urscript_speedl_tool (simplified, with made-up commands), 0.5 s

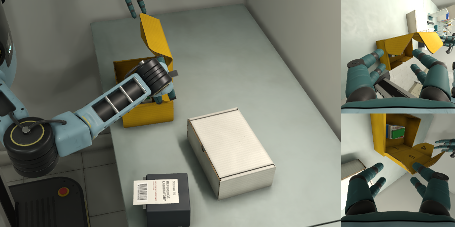R -34 770 963, 6 65 76, -30 -72 63, 58, tips 19 -37 131, 19 37 131, -19 37 131, -19 -37 131. L -118 770 1348, 37 65 -67, -1 -71 -70, 58, tips 19 37 131, 19 -37 131, -19 -37 131, -19 37 131. Base. Camera 1003, -1 68 73, 100 1 0

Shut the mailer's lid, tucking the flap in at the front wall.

right: speedl(in_tool([-0.068, 0.035, 0.046, -0.21, 0.49, 0.43]), a=5)
right: rq_move(122)
right: set_thumb([0.000, 0.000, 0.000])
right: set_index([0.000, 0.000, 0.000])
right: set_middle([0.000, 0.000, 0.000])
right: set_ring([0.000, 0.000, 0.000])
left: speedl(in_tool([0.073, 0.035, 0.047, -0.22, -0.50, -0.44]), a=5)
left: rq_move(122)
left: set_thumb([0.000, 0.000, 0.000])
left: set_index([0.000, 0.000, 0.000])
left: set_middle([0.000, 0.000, 0.000])
left: set_ring([0.000, 0.000, 0.000])
set_base([0.000, 0.000, 0.000])
